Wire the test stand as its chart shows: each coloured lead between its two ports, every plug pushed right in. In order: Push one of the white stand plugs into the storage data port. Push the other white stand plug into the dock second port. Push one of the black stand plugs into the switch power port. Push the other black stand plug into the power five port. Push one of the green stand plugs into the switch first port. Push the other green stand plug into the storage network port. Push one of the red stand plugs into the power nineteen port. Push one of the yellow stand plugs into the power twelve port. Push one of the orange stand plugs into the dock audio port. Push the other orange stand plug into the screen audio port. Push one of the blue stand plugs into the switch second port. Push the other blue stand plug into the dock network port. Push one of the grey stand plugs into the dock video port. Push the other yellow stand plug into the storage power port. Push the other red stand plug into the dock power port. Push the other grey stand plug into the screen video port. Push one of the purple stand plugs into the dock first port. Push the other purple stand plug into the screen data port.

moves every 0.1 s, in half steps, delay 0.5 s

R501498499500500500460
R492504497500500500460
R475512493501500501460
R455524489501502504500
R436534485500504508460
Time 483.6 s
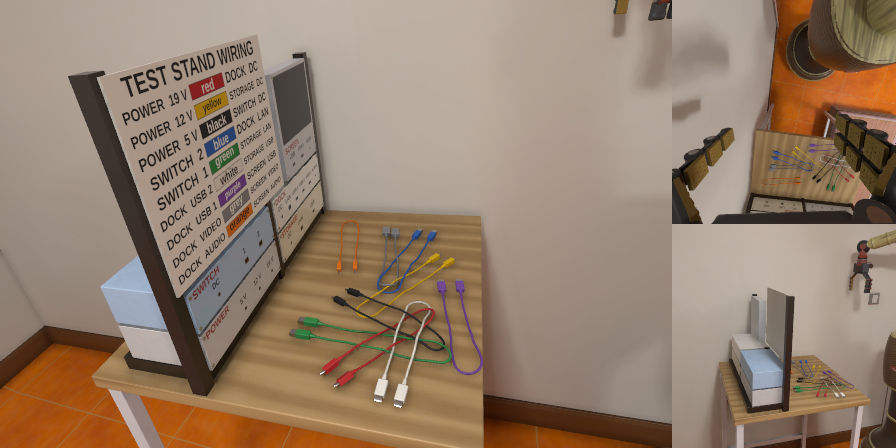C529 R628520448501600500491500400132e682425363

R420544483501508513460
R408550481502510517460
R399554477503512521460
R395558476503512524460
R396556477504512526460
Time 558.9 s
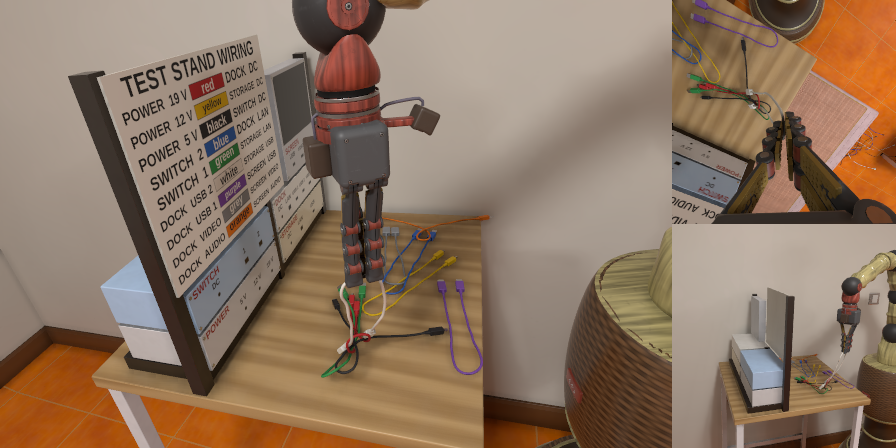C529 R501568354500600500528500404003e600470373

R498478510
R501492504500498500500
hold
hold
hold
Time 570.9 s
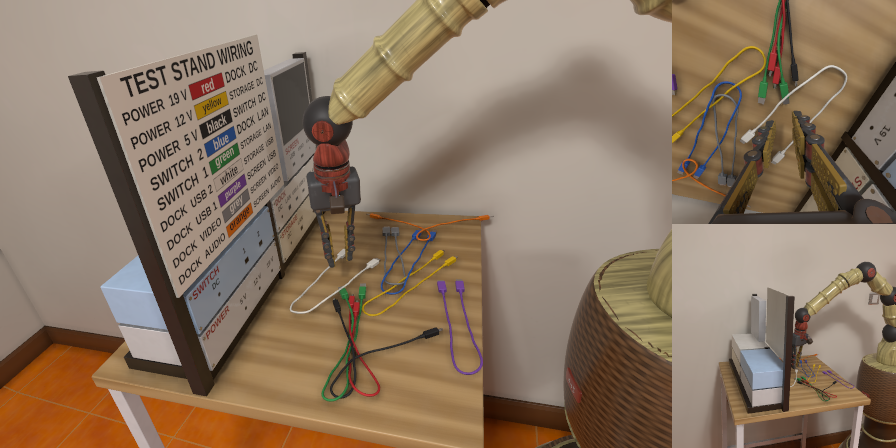C529 R493613431499599513400499501024e577486397

R530530527503536497500
R517532517501520499500
R508528506
R501514499
hold
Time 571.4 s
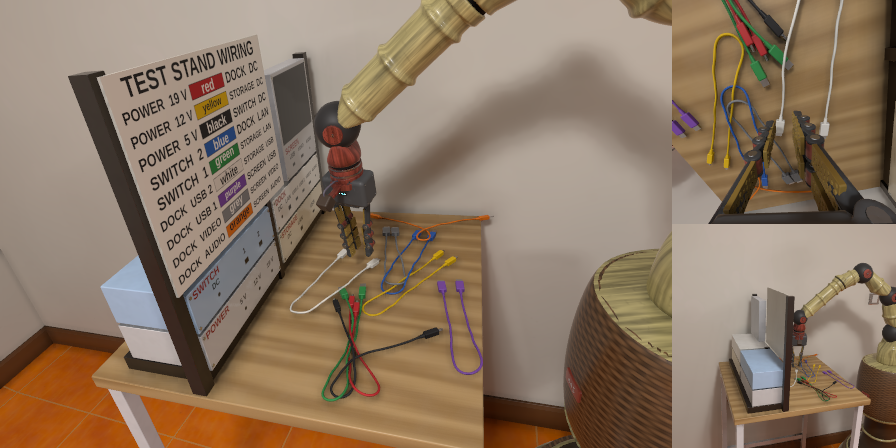C529 R504618442510599514418500558024e576488402

R501496499
hold
hold
hold
hold
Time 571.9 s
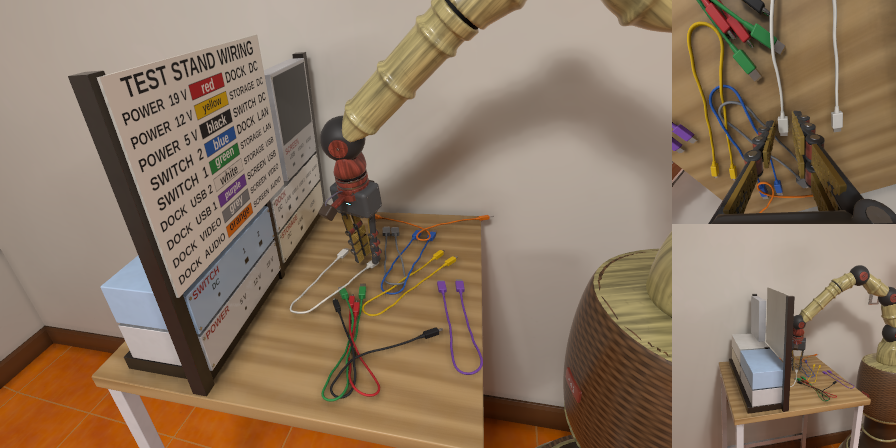C529 R506625444512598513424500565024e574491404

R502496496
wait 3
R500498500
R503502500499500501500
R503506500497500503500
R506508500496498504500
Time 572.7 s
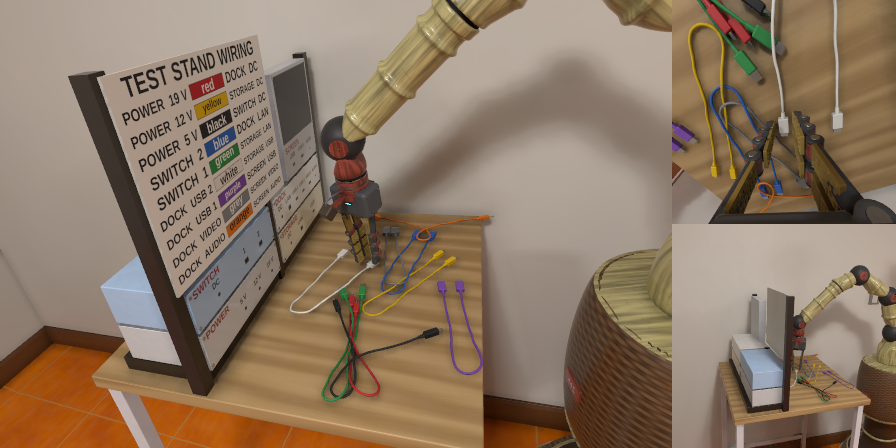C529 R506624444511598513424500565024e574491404

R503508500496498504500
R504508499
R503508500499500501500
R501506499
R501504499
R501504499
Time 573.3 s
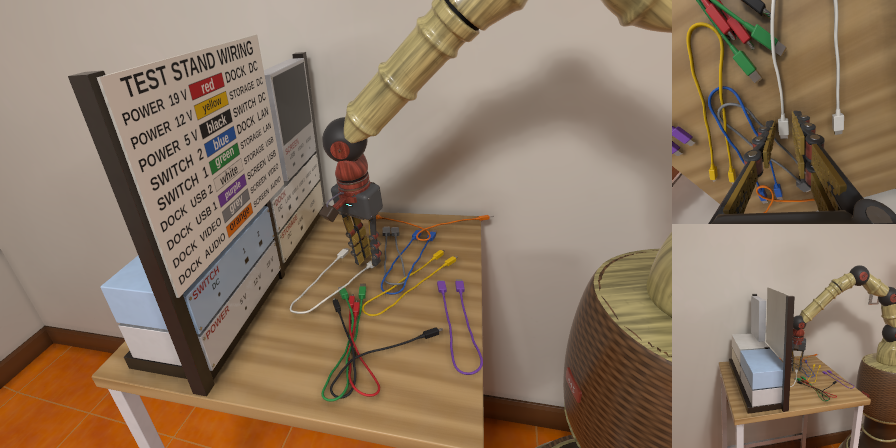C529 R506626444510599512423500564024e574491405

R503504500
R503504500
R503496497
R503496497
hold
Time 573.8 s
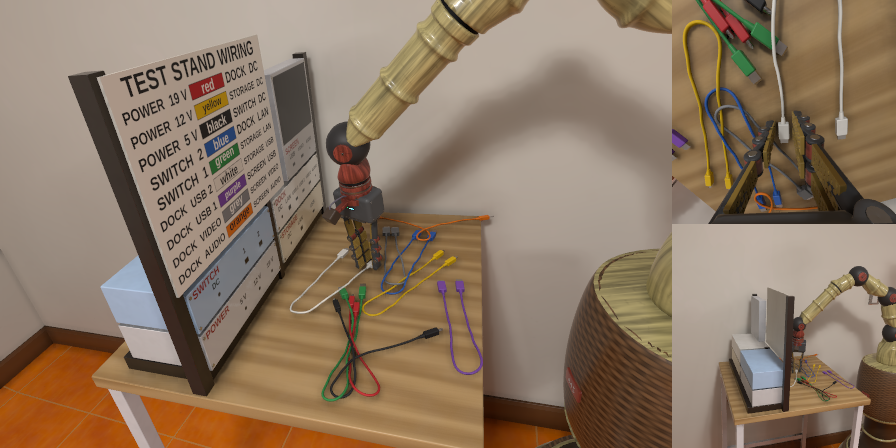C529 R506628444509599510423500564024e574492406

hold
hold
hold
R503496500500500500476
hold
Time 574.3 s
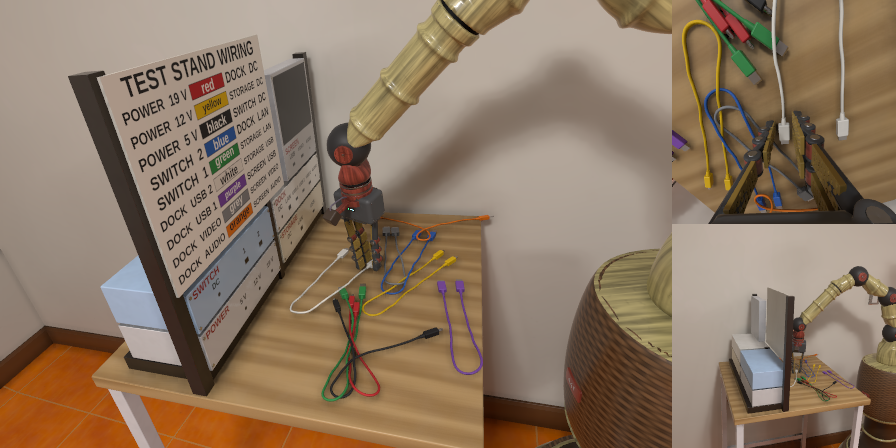C529 R506629444509599510423500564024e574492406

hold
hold
hold
R501498499
hold
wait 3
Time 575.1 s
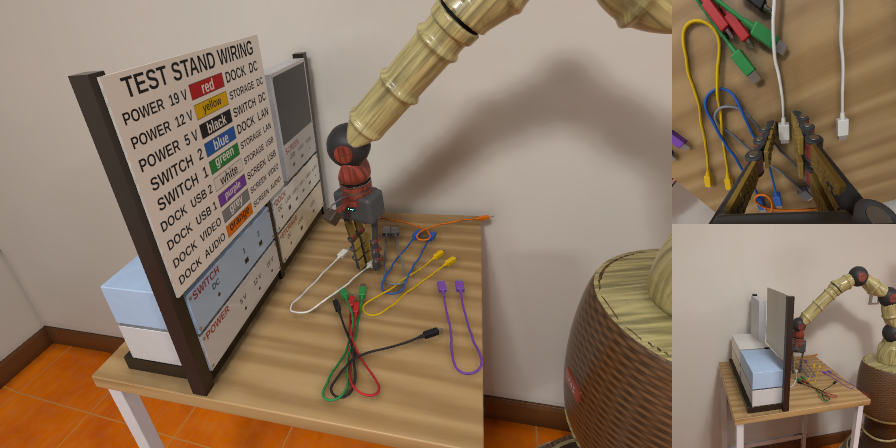C529 R506629444509599510423500564016e574492406

R501490499
R501476499500496500500
R501462501500486500500
R500452508501472501500
R496450520503460500500
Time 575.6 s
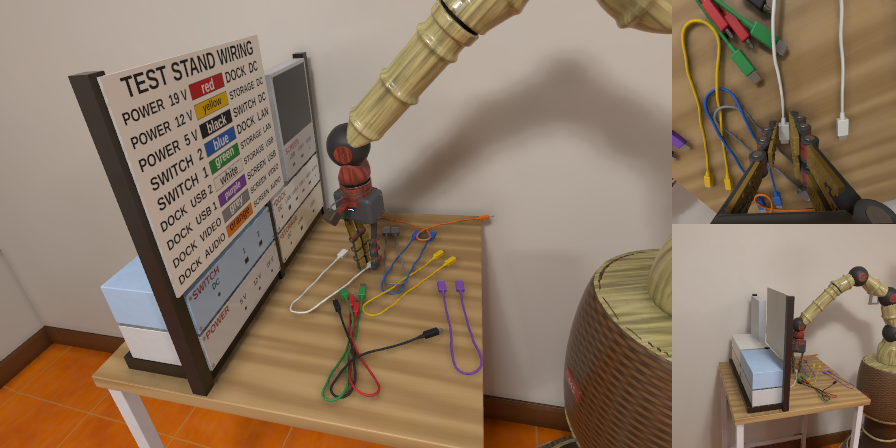C529 R506629444509599510423500564015e574492406

R491454535501450499500
R487466546501442499500
R486480550501438499500
R487488552504436499500
R486490550504436502500
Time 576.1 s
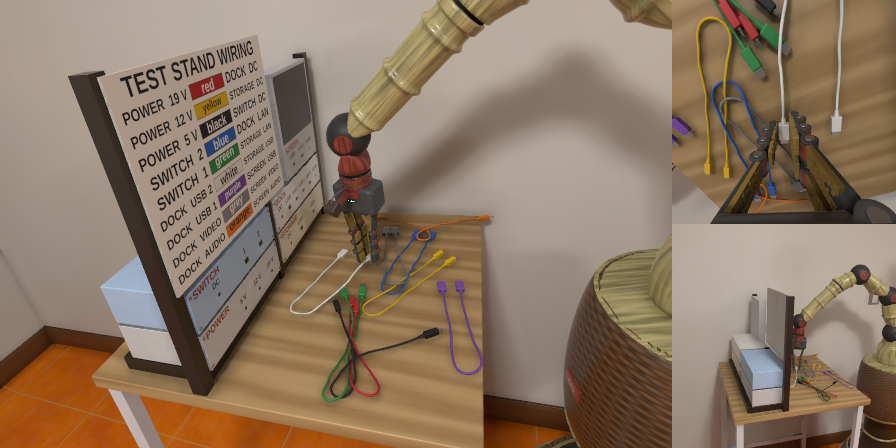C529 R506623445507599511417500556015e577489404

R486490550504436502500
R489492550504436502500
R489494550504436502500
R487494549504436502500
R486492550504436502500
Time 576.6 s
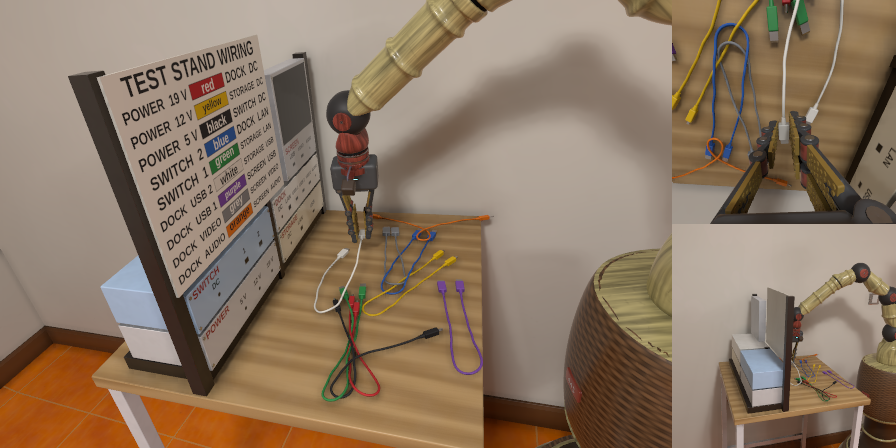C529 R502616457501599515400501502015e579488408

R486492550503436503500
R486494553501436501500
R483494553503438503500
R479496551503444503500
R476498545503450503500
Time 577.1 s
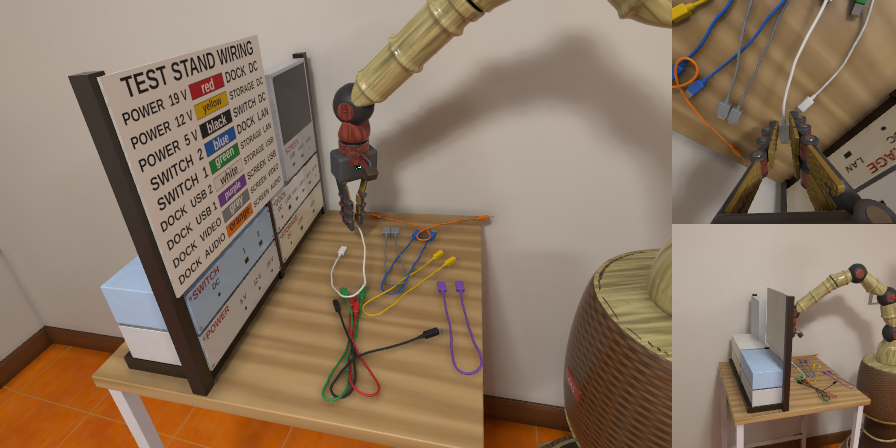C529 R498615471491598515415500447015e580489415

R472500538501460501500
R469504531501470501500
R468506521501482501500
R474506510501492501500
R481502503
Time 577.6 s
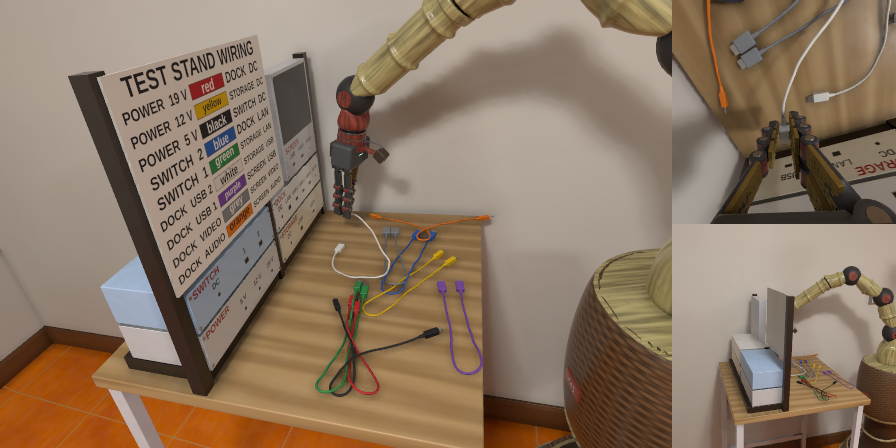C529 R493614485483598509454500411015e577494424

hold
R499496499501500501500
hold
R503496497
R501496499
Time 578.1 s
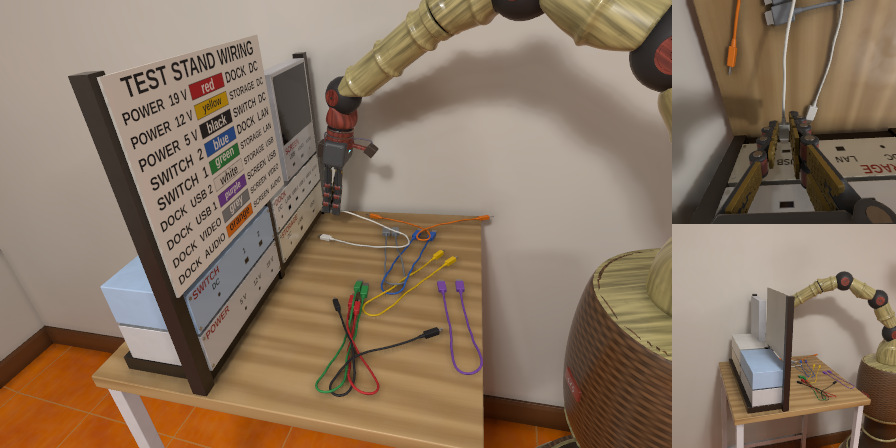C529 R486617491481598505472500404015e572501429

R496498498500498500500
R492498500
R490498501501498499500
R490498501501498499500
R492496500
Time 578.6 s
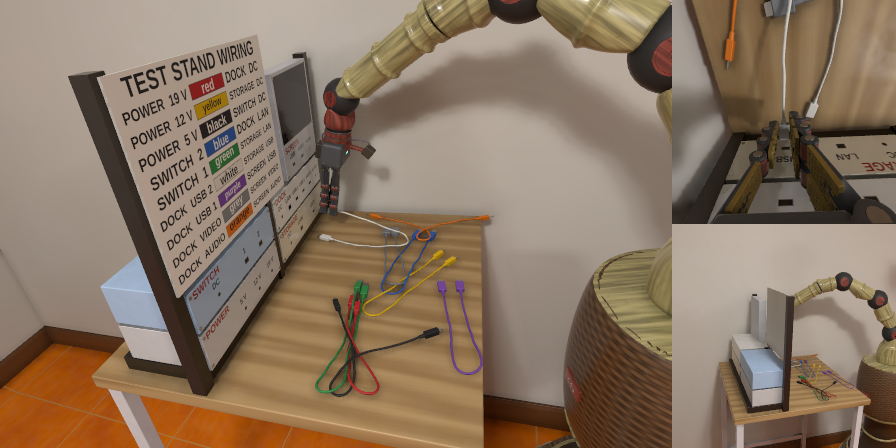C529 R485617491481598506472500404015e572501429

R494496500
R496496501
R494496500
R492496500
R489496502
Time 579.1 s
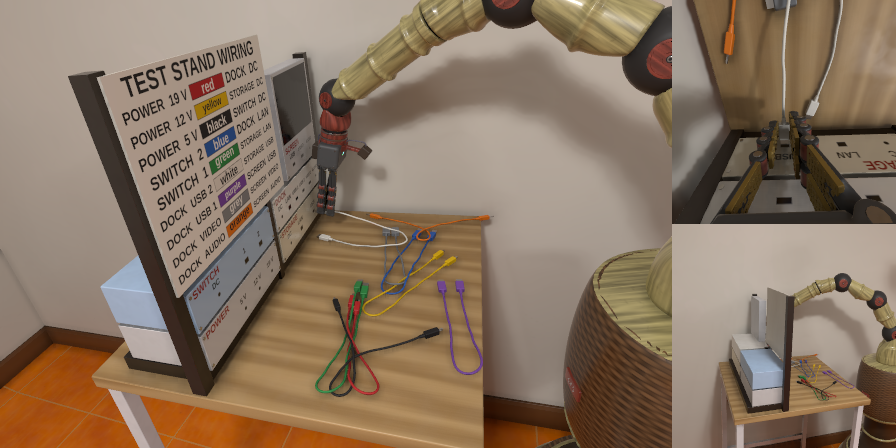C529 R482617492482598506474501403015e570503430

R486494502
R486494502
R484494503
R484494503
R486494502
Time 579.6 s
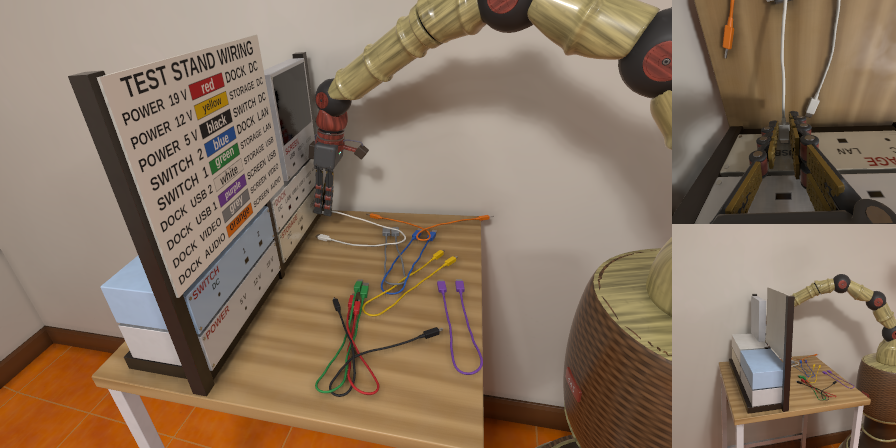C529 R481617492482598505474501403015e569504431

R486494502
R484494503
R481494503
R477494504
R476492506
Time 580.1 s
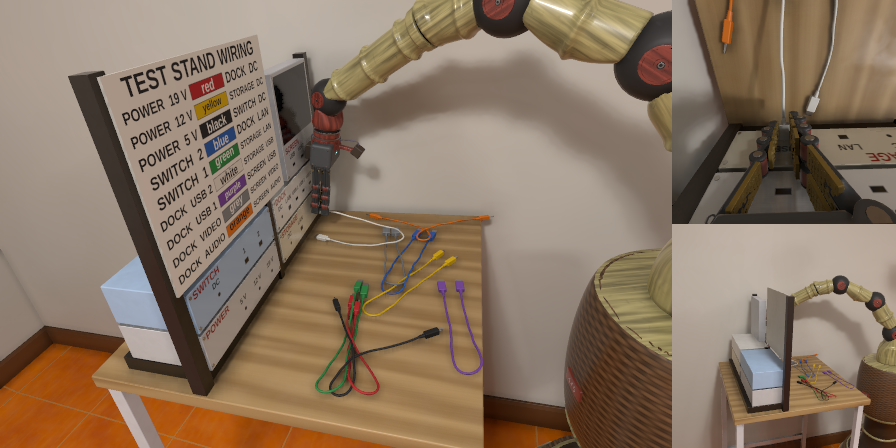C529 R479617493483598505474501403015e567506431

R473492506
R500498500499500499500
hold
R499498499500500500500
hold
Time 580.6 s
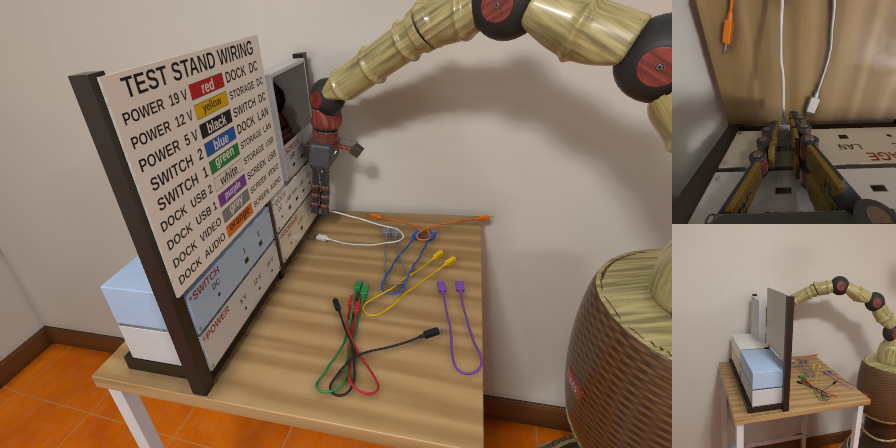C529 R479617493484599505474500403015e566507432

hold
hold
R499496499
R500498497
hold
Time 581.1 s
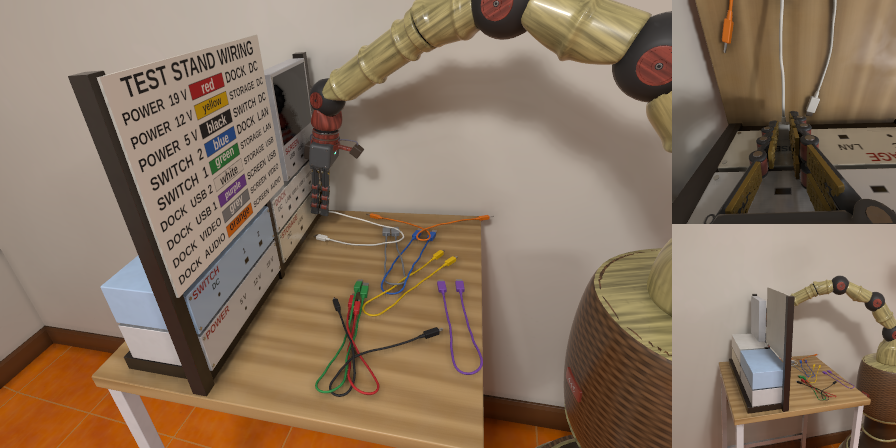C529 R479617493484599505474501403015e567506431

hold
R503496497501500501500
hold
hold
hold
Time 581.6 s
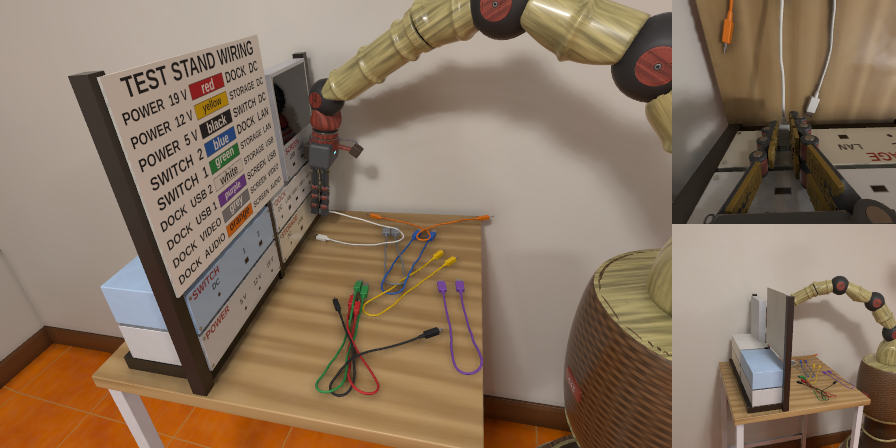C529 R479617493484599505474501403015e567506431

R503496497500500500510
hold
hold
hold
R501494499
hold
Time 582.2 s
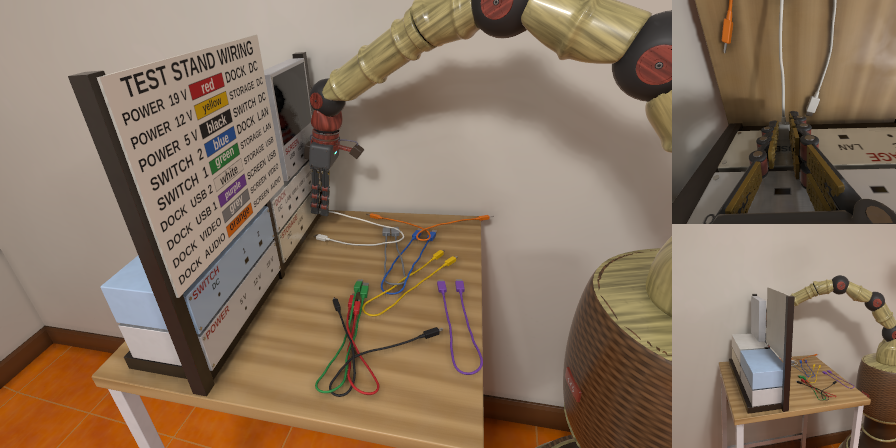C529 R479617493484598506474501403015e567506431

R501494499
R507484496499502499500
R513470491499506499500
R513466472500514500500
R512476447499522501500
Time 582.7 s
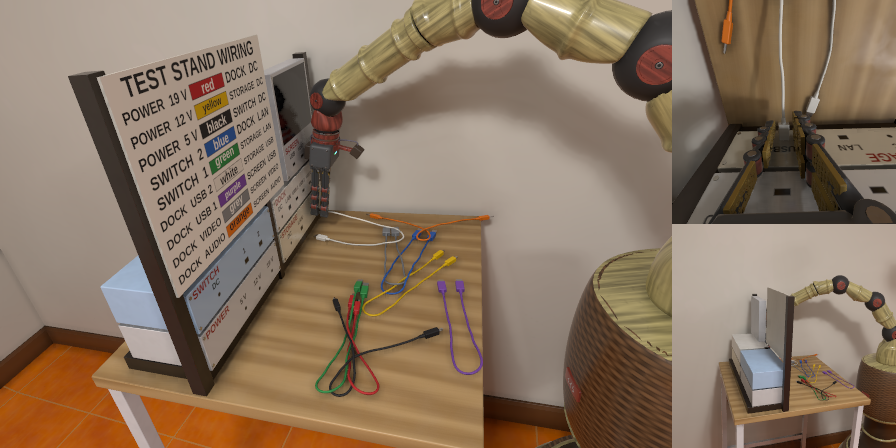C529 R479617493484599505474501403025e567505431

R504502435499526501500
R496524439500528500500
R497544457500524500500
R498544477499520501500
R502536490499512501500
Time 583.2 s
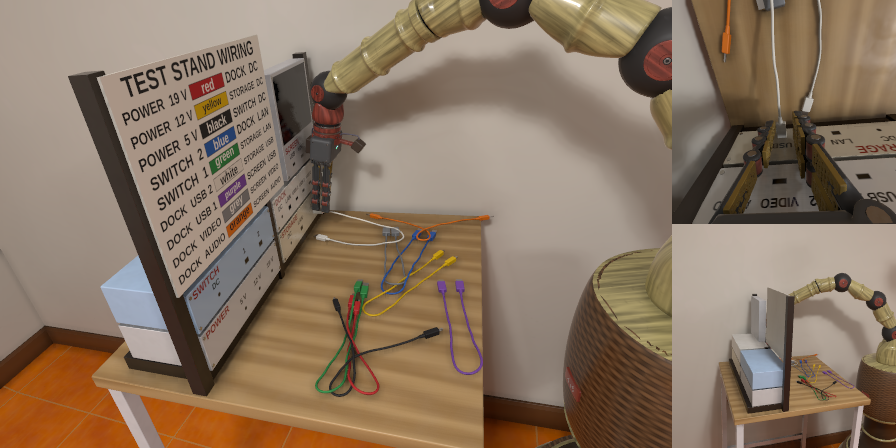C529 R481612488484599506465500406025e570500427

R502526496
R502512496
R503502497
hold
hold
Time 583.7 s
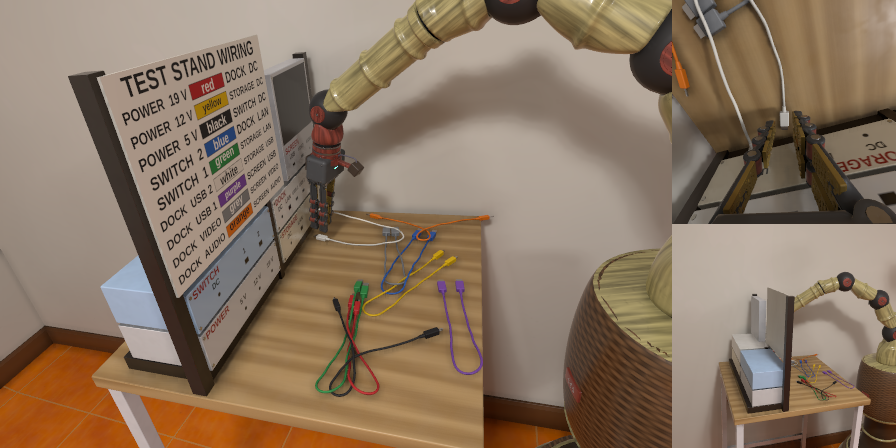C529 R480622478485598509447500415025e568501423

hold
R501500499
R501504499501502501500
R501506499
R503506497
R503506497503500500500
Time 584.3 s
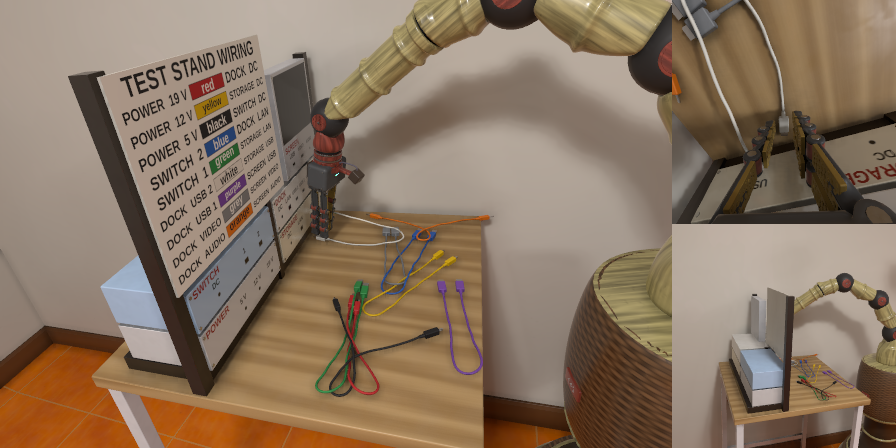C529 R480624478485598509447500415025e567502423

R503508497
R501506499
R501506499
R501504499
R503504497
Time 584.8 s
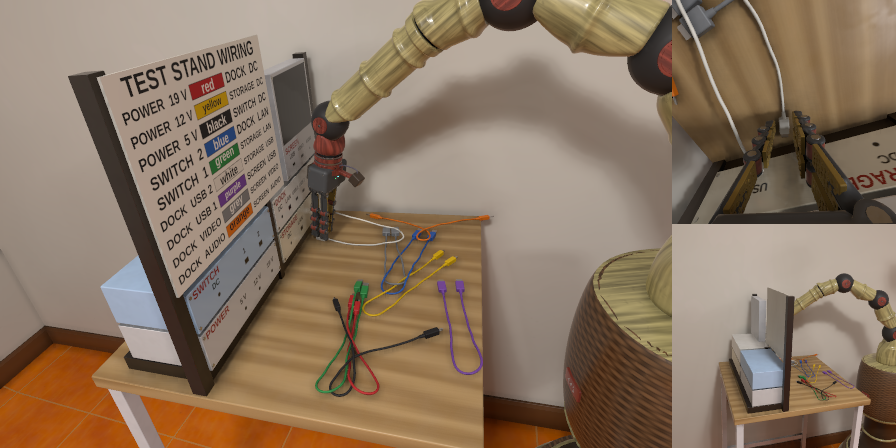C529 R480626478484598509447500415025e567502423

R503502497
R503502497
R501496499
hold
hold
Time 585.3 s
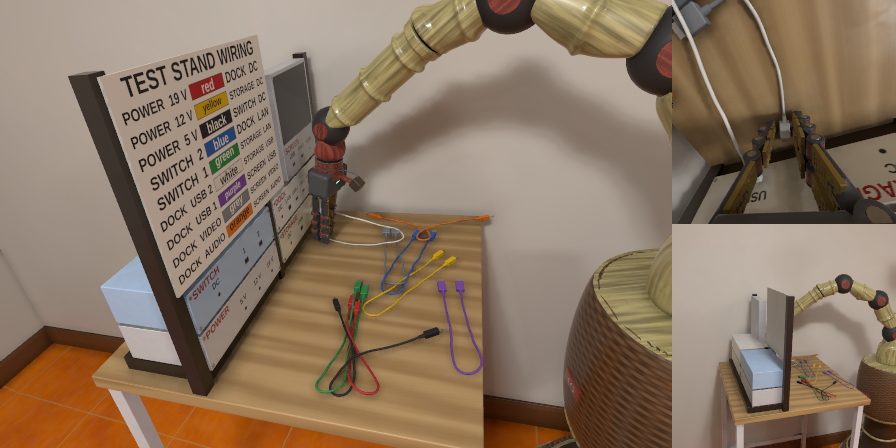C529 R480628478484598510447501415025e566504423

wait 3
R502496496500500500475
hold
hold
R501496499
hold
hold
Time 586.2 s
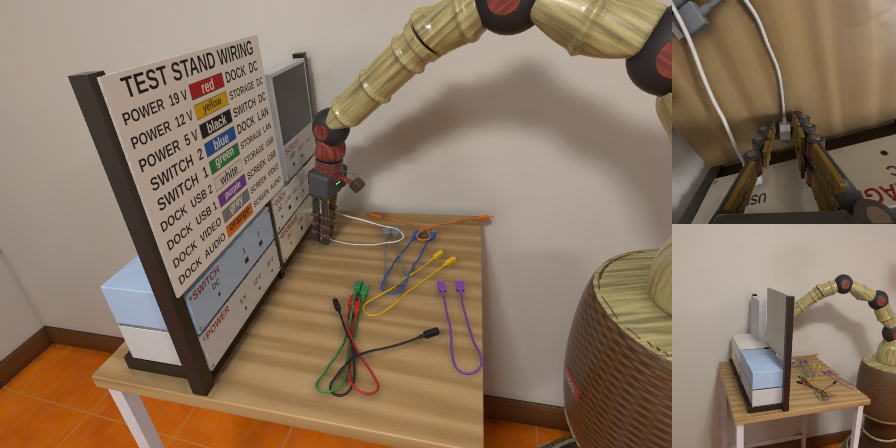C529 R480629478484598510447500415025e566504423

hold
hold
R501492499
R501478499
R504460499500498500500
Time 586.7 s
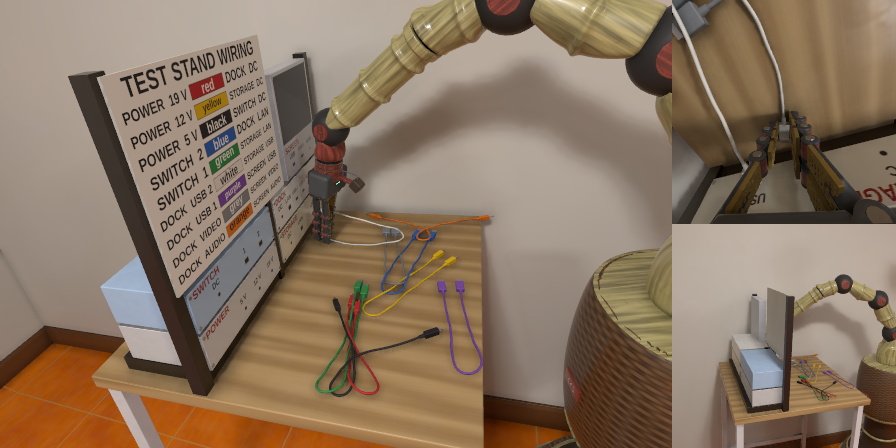C529 R480629478485598510447500415015e566504423

R510436496500494500500
R523424493500492503500
R550420484500488503500
R581430479500484500500
R603444475500482500500
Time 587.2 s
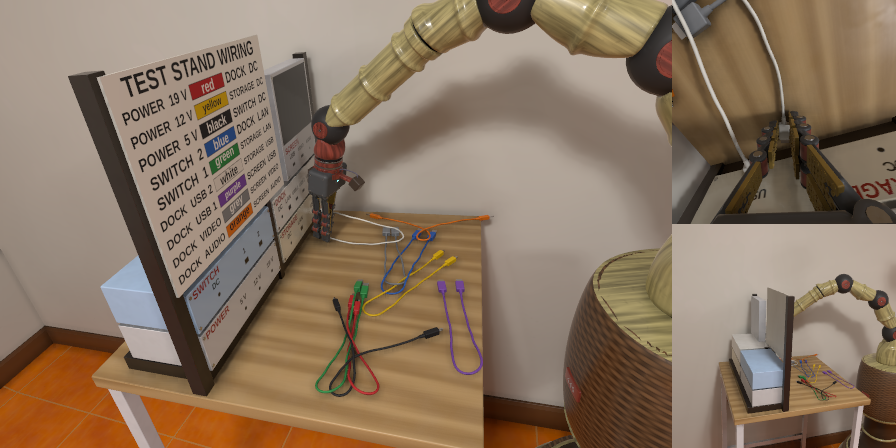C529 R480625478484598510447501415015e567502423

R598454477499480499500
R540446494499480499500
R474438513500482497500
R432448523500486497500
R424466523500488500500
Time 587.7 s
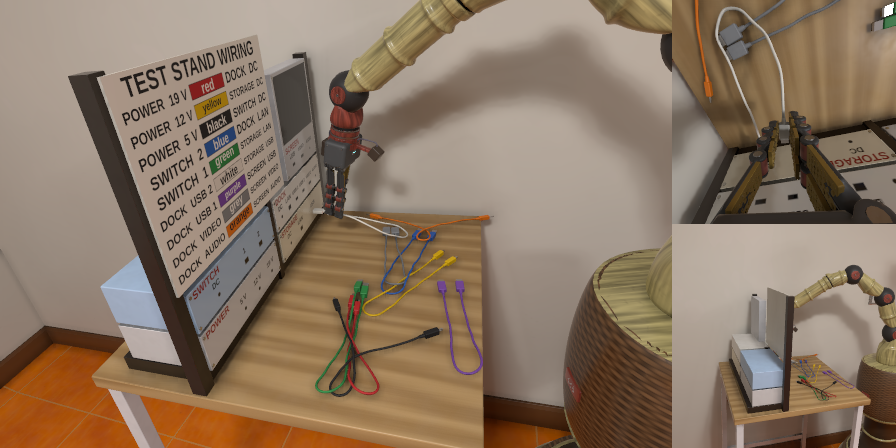C529 R496608475481598509458500409015e583487416

R434482519
R448492514500496503500
R464498508
R476502506
R489500502
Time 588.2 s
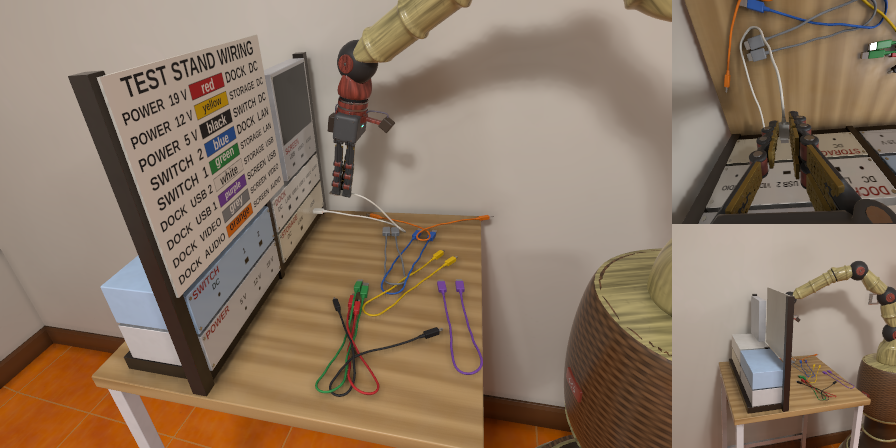C529 R491596477482598505471500404015e582486417

hold
hold
hold
hold
hold
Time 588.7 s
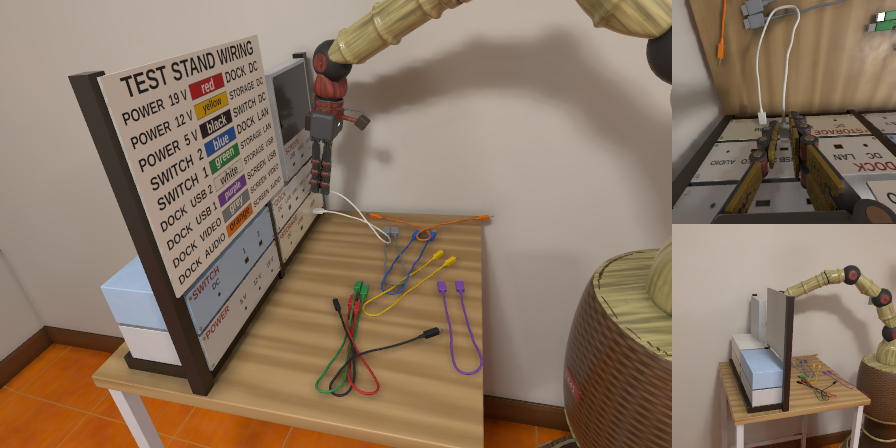C529 R482596480481598505473499404015e577491420

R499496499
R494496500501500499500
R493498501
R491500502503500497500
R493498501
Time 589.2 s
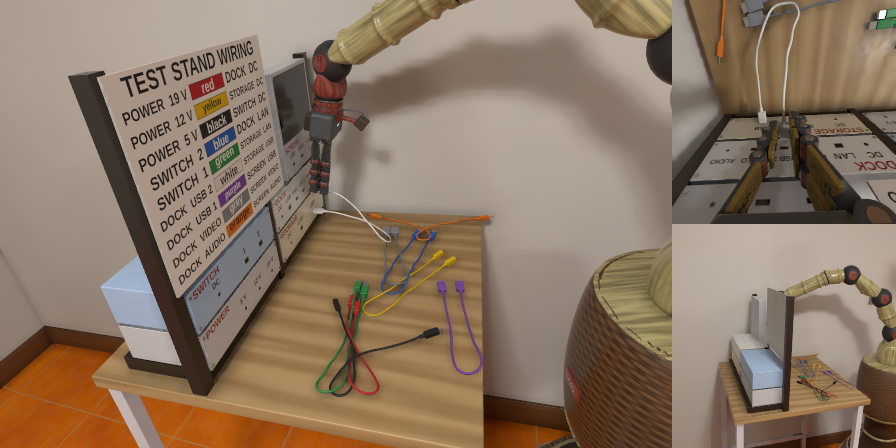C529 R482596480480598505473499404015e576491420

R493496501
R494496500
R494496500
R493496501
R490496501
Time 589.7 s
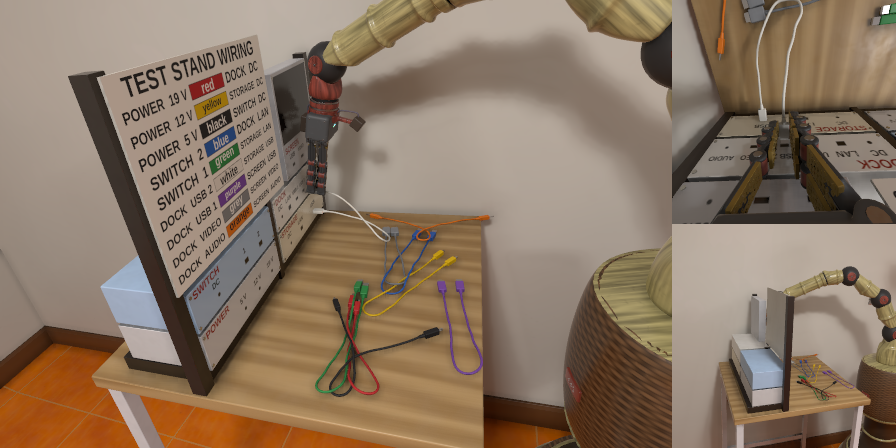C529 R479597481482598506473501404015e574493421

R489496502
R486496502
R484496503
R481496503
R484494503
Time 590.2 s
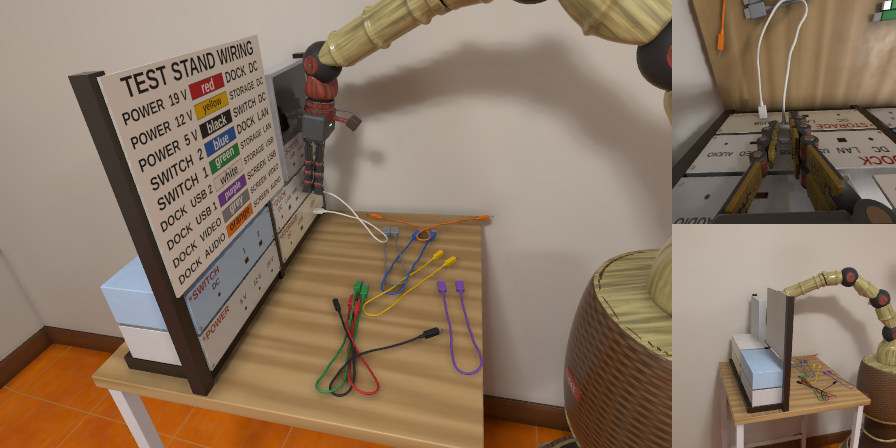C529 R478597481483598506473501404015e572494422

R486494502
R483494502
R481494503
R479494503
R476494506
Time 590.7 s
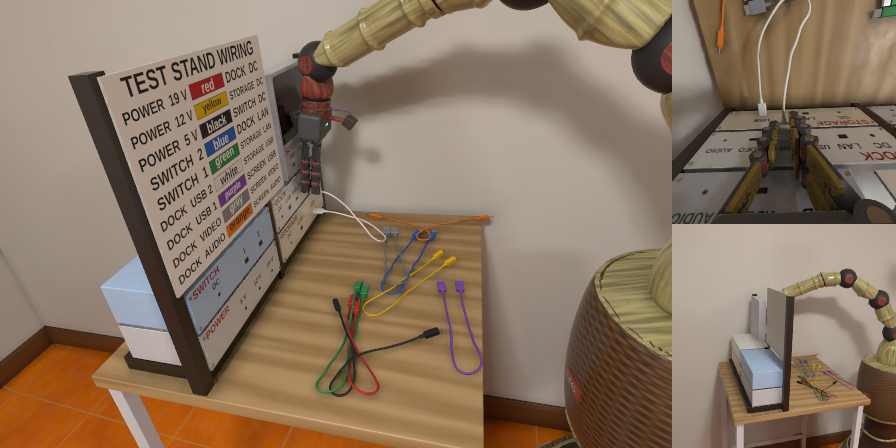C529 R476597482484599506473501404015e570496423

R473494506
R499498499500500500500
R501498499500500500500
hold
R499496499
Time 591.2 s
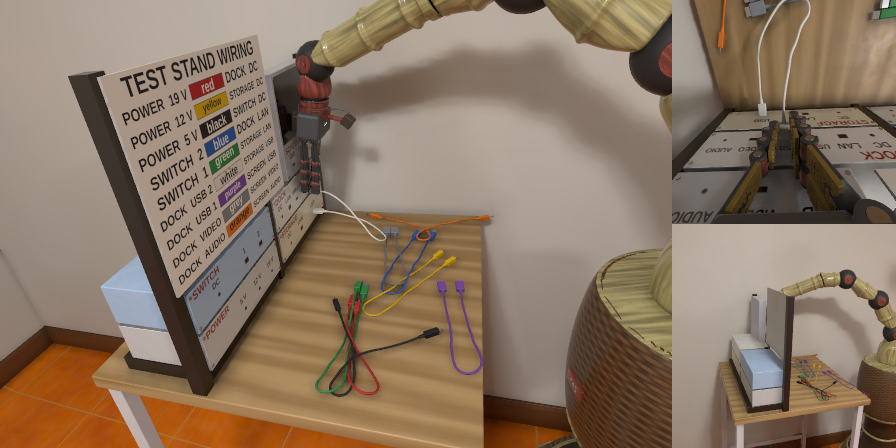C529 R476596482485599505473501404015e569498423

hold
hold
R500494497
hold
hold
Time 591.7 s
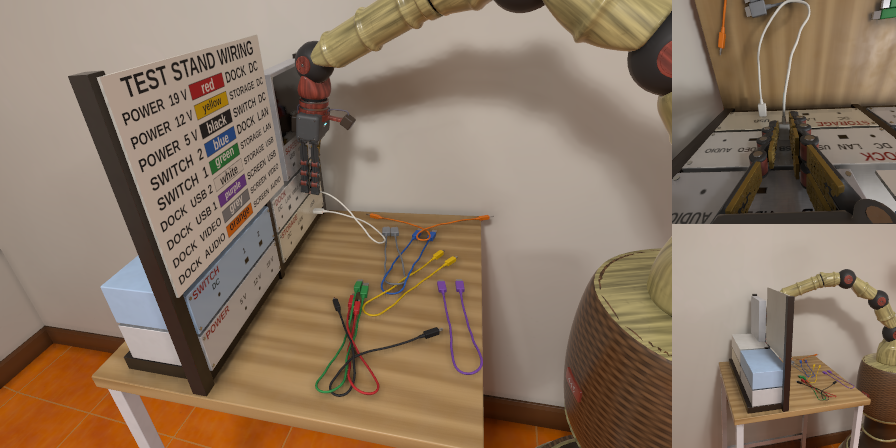C529 R476597482485599506473502404015e570497423

R501496499500500500510
hold
hold
hold
hold
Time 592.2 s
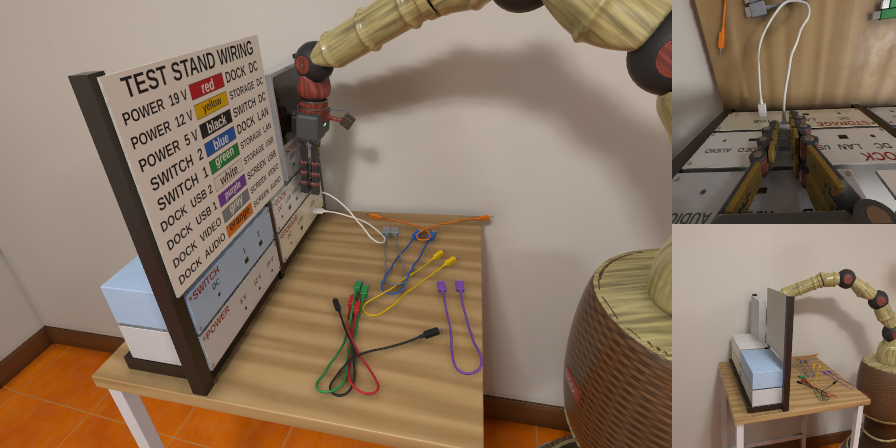C529 R476597482485599506473501404015e570496423

hold
hold
hold
R507486493500500500500
R515470487
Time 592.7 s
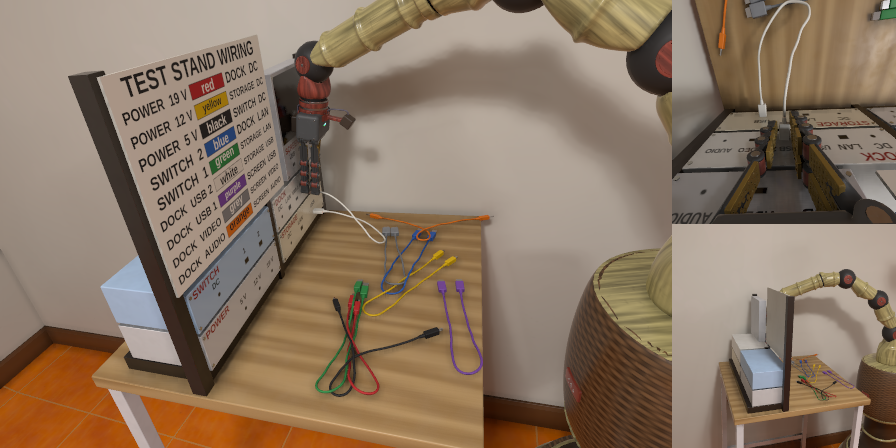C529 R476597482486599505473501404022e570497423

R522468464
R525482435
R522508405500500500494
R521528385
R520540378500514500500
R518542376499538501500
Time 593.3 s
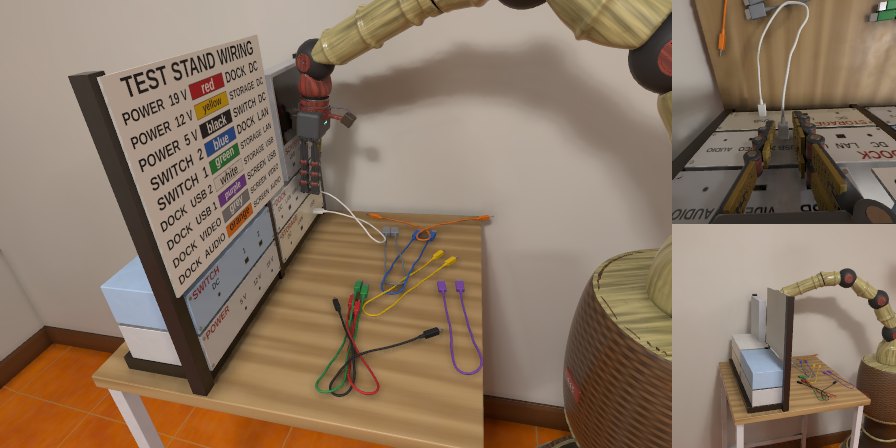C529 R478594480485599505473501404025e573493420

R517540378500558503500
R518540379500572503500
R518538385500578503500
R516536389501578504500
R514536399501572504500
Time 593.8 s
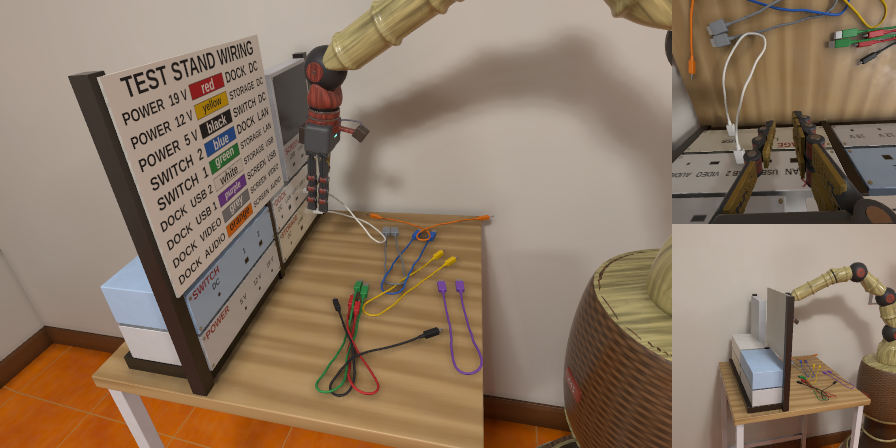C529 R482598457485599507469502405025e578486409

R514536407500564503500
R511538426500550503500
R510542445500534500500
R506540468500520500500
R504534486499510501500
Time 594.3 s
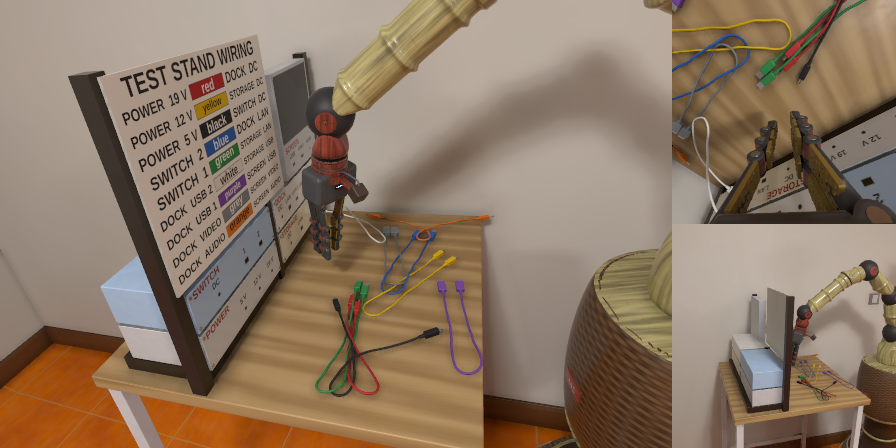C529 R486610424489598518416501445019e579484391

R503522497
R503508500
hold
hold
hold
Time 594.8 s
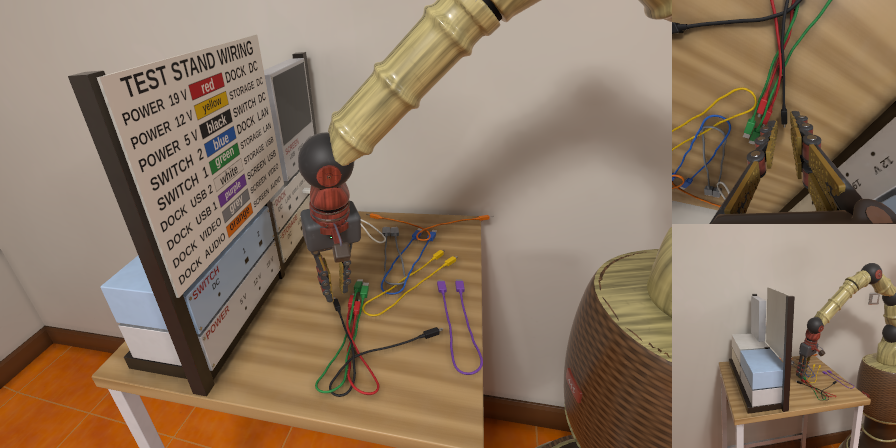C529 R488620409495597522403501476019e574488386

hold
hold
R504498504
hold
R503496503
hold
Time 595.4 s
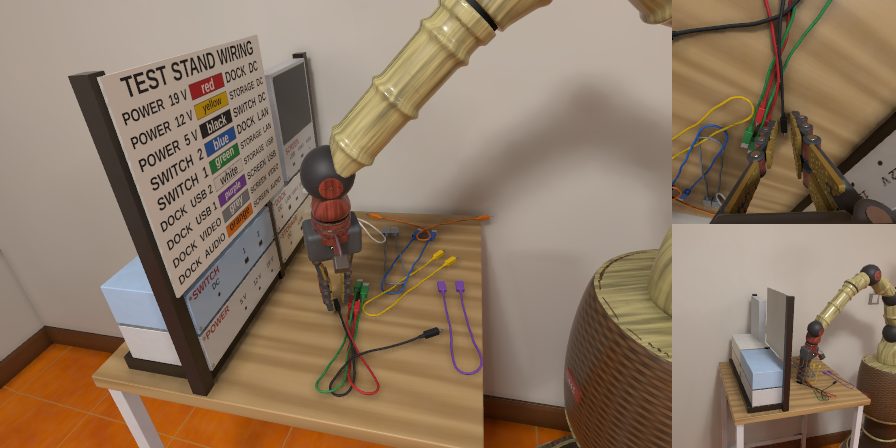C529 R488623409495598522403500477019e573489386

R501496501
R501498501
R500502503500498500500
R501506504
R501508504
R501508504501498499500
